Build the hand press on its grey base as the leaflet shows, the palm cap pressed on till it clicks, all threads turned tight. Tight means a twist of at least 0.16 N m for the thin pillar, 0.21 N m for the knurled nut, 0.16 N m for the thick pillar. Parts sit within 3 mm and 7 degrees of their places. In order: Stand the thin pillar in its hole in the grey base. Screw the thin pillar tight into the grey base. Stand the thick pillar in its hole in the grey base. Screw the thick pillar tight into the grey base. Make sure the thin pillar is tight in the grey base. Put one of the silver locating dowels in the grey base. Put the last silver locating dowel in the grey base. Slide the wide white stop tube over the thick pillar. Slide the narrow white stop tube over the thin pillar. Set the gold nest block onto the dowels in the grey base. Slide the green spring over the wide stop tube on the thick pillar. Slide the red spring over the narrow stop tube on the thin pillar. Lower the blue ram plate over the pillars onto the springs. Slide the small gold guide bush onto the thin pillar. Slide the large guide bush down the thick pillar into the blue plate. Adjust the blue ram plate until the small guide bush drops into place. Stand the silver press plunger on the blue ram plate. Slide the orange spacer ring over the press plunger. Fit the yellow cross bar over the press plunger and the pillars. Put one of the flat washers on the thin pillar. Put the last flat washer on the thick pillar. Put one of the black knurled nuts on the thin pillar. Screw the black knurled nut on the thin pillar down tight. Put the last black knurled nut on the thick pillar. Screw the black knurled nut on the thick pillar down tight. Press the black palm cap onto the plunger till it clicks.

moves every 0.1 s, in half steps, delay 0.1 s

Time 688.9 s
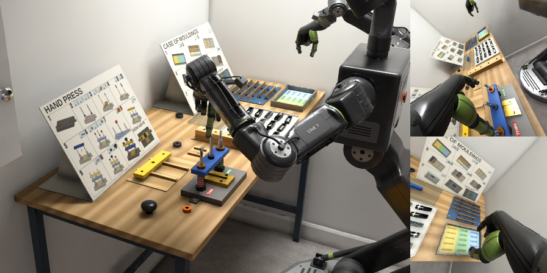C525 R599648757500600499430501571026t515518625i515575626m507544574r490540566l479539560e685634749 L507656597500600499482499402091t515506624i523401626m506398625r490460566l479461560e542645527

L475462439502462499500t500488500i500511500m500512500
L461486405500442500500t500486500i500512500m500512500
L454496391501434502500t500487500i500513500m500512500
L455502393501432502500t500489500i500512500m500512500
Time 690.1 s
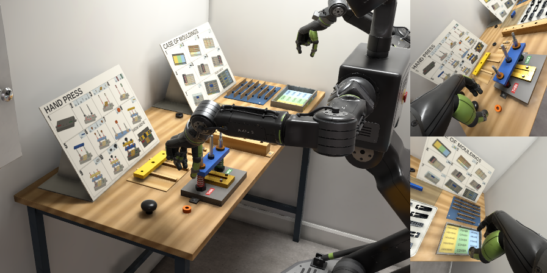C525 R599648757500600499430500571026t515518625i515575626m507544574r490540566l479539560e685634749 L491680561500600501556500417037t515480624i523428625m506426625r490460566l479461559e569621508

L498584501t500501500i500499500r500500501l500500501
L498556501
L501530502t500502500
L501510502
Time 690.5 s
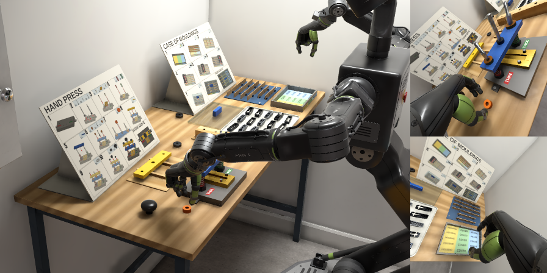C525 R599648757500600499430500571026t515518625i515575626m507544574r490540566l479539560e685634749 L491697561500600501556500417037t515479624i523427625m506427625r490460566l478461560e566624509

hold
Ll501500499
L498500501500498500500
hold
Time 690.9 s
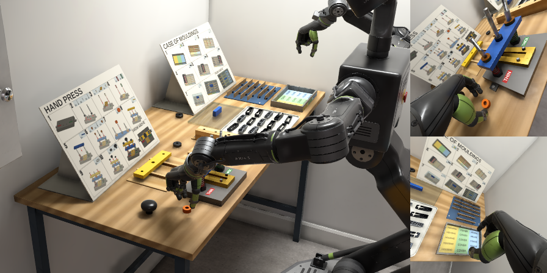C525 R599648757500600499430500571026t515518625i515575626m507544574r490540566l479539560e685634749 L491698561500600501557501418038t515480624i523427625m506427625r490460566l479461560e566624509

hold
L502510499498500501500
L502520499497500499500
L500526500
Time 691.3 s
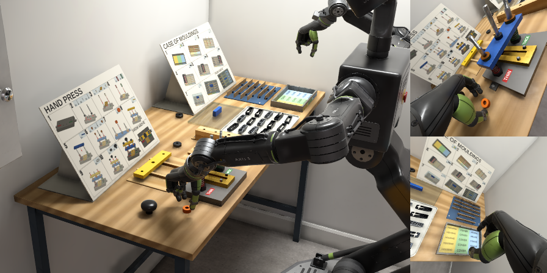C525 R599648757500600499430500571026t515518625i515575626m507544574r490540566l479539560e685634749 L492700561500600500557500418038t515480624i523427625m506427625r490460566l479461559e566625509

L498522501
L500514500
hold
hold
